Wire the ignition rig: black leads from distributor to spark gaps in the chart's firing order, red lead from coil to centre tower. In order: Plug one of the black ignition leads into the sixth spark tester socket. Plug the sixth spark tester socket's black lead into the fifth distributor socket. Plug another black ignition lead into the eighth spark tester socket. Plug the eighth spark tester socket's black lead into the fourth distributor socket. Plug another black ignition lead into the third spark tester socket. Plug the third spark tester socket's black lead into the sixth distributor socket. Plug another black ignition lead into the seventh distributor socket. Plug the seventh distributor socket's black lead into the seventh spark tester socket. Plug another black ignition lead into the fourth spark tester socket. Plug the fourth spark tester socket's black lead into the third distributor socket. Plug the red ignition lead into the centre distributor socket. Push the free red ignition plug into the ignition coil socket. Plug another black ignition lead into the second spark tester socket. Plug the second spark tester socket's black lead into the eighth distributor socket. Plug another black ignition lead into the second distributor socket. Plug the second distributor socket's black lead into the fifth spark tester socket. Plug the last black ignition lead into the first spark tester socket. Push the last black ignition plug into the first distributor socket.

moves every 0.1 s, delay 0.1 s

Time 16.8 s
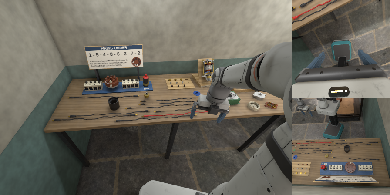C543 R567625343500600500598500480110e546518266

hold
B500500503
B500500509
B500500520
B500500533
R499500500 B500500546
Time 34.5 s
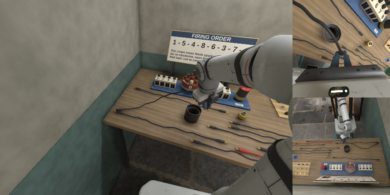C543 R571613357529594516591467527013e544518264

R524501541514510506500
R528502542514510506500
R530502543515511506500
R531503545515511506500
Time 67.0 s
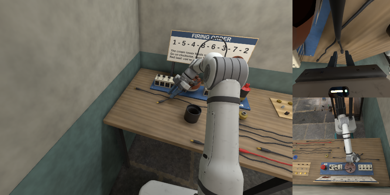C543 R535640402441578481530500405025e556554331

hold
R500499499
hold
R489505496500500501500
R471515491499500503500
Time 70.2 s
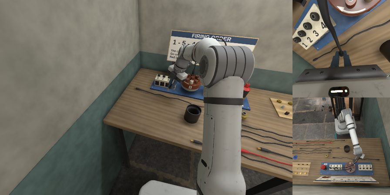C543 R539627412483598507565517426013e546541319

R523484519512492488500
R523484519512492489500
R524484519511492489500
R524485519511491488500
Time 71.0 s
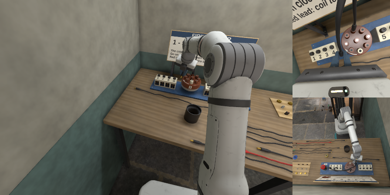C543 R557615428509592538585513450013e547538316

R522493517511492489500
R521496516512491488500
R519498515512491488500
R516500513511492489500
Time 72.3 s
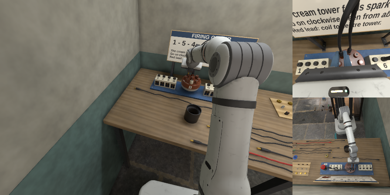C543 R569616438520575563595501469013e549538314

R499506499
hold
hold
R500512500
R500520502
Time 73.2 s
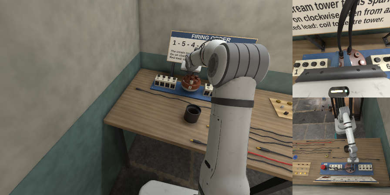C543 R570619439521573566595501469013e550539317

R500511501
R499500499
R499498498
R499497498
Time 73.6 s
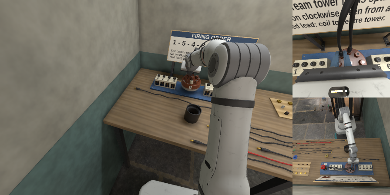C543 R570619437521574564595500469013e549538315

hold
hold
R499497498499500501510
R499497498499500501506
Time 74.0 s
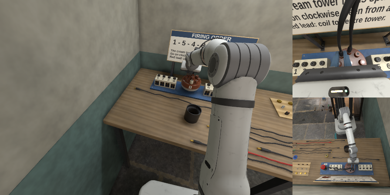C543 R570619438520574564595500469013e549538315

hold
hold
R498496495
R495489486
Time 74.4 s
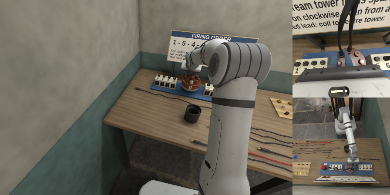C543 R569618437520575563595501469019e549538314

R496485478500503503506
R501489475498508509500
R507497475496511513500
R511501475496511514500
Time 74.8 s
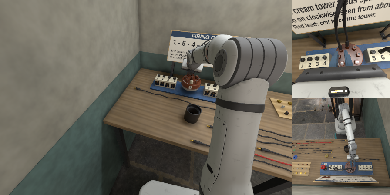C543 R569614428518578560592508461025e549532306

R513503474496511514500
R516504474496511514500
R518507473496511515500
R519508473496511515500
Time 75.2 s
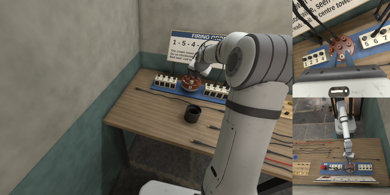C543 R574615418511584554582522448025e552530302

R519508474496512514500
R519508474496512514500
R520509474496511514500
R521509474496511514500
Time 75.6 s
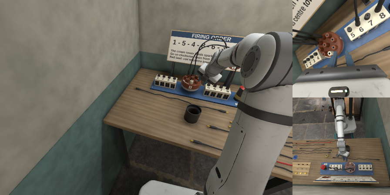C543 R584619405500588547563537431025e558528297

R521510474496511514500
R521509474496511514500
R521509473496511514500
R521510473496512514500
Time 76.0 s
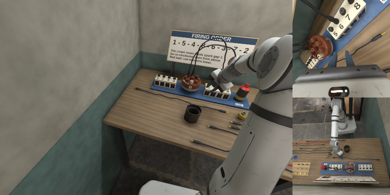C543 R593623394488590543542544420025e564528294

R521510474496512514500
R521509475496511514500
R521509475496511514500
R521509474496511515500
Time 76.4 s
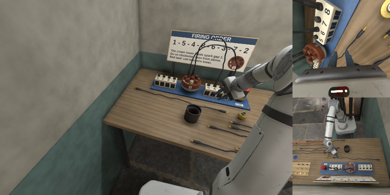C543 R601627384478589541520545413025e569529293

R521510474496511515500
R521509475496512514500
R521509476496512514500
R521509476496511514500
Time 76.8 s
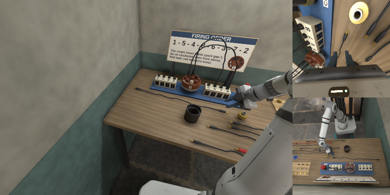C543 R610631373466585541495542409025e577531291

R521508476496511514500
R520508476496511514500
R520508476496511514500
R520508477496511514500
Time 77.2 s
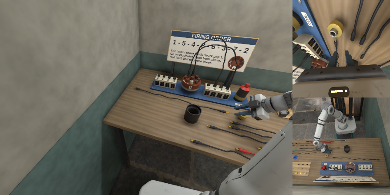C543 R620634363455579543471533410025e587535290

R519507478496511514500
R518506480496511514500
R517506482496512514500
R515505483496512514500
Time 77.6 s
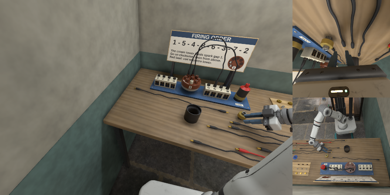C543 R629638352446570547448517416025e598541286

R511504487497509511500
hold
hold
hold
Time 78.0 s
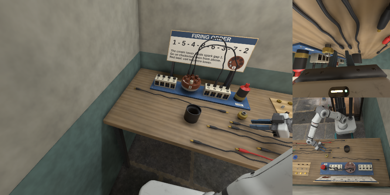C543 R633639348443564551438507422025e602543285

R500500500500500500500
R492506506500501500507
R476518518500502500500
R470523523500502500500
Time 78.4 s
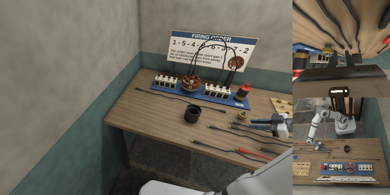C543 R631640349443564551438507422025e602543285

R478519518
R489512510
R495508505
R498505501
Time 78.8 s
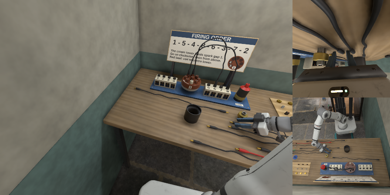C543 R622648357444564552437507423032e600544291

R500502500
hold
hold
R500502500500500500468
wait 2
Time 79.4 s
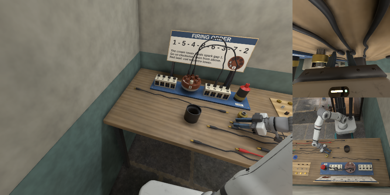C543 R622649357443564552436507423032e601545291

hold
hold
hold
hold
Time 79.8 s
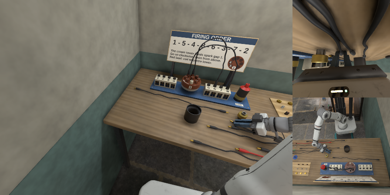C543 R621649357443564552437507423013e601545291

hold
R500490501
R499478501
R488470498
R477468497
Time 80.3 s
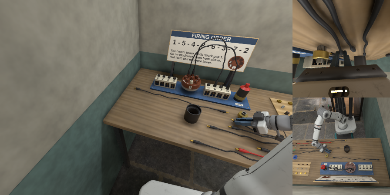C543 R621643357444564552436507423013e596540289

R467468497
R461470496500499499500
R457472495501495494500
R454474494503491489500
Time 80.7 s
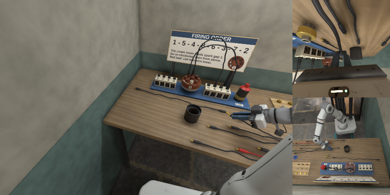C543 R608631356444565552437508423013e585532284

R452478494503488486500
R452481494503488486500
R451484494503488486500
R450486494504488486500
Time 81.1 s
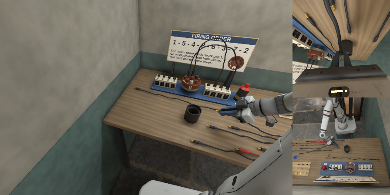C543 R585621353451574546455524414013e559520271

R450488495504488486500
R451490496503488486500
R451491497503488487500
R452492498503488487500
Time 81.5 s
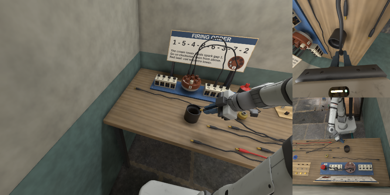C543 R563616351460581542477536409013e545518258

R455493500504488486500
R457494502504488486500
R460495505503488486500
R464496509503488486500
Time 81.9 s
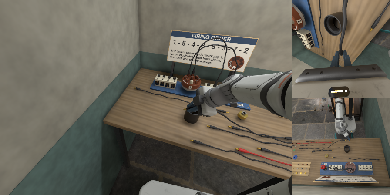C543 R544613351470586540502543410013e541518248

R469497515504489487500
R474498520504489487500
R481500526504488486500
R487501531503488486500
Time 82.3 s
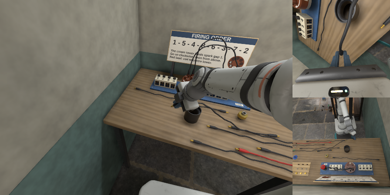C543 R531612358482589541527545415013e543518252

R492502537503488486500
R496502541504488486500
R500503545504488486500
R503504548504489486500
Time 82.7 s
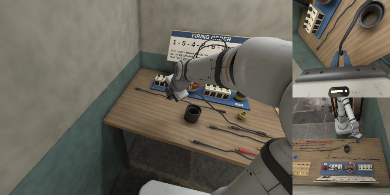C543 R527613374493590543551540424013e541519269

R506505551504489485500
R508505552504488485500
R509505553504488486500
R510505554504489486500
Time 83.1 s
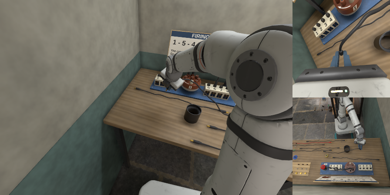C543 R529615394503588547569532435013e539522284

R511505554504489486500
R511505553504488485500
R511506553504488485500
R511506553504488486500
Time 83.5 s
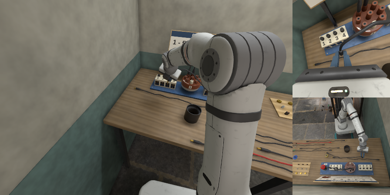C543 R534618420514583554587516453013e537532307

R511505550504488486500
R511504542504489486500
R506502525503494491500
hold
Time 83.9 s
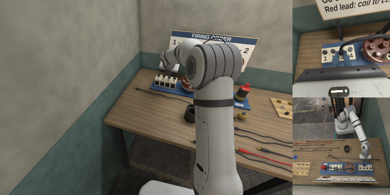C543 R537620438520577560594502467013e536540317

R501498500
hold
hold
R500500499
